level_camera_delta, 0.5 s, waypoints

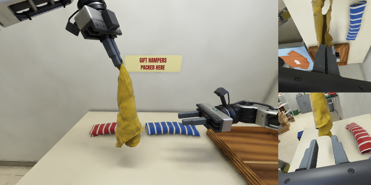R 163 208 287, -99 15 3, 3 0 100, 28. L -64 9 293, 39 92 -5, 37 -10 92, 2. Base. Head 0 20. Camera 447, 0 34 94, 100 0 0

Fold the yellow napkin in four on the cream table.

R486498500500500502500 L498502500502528504498
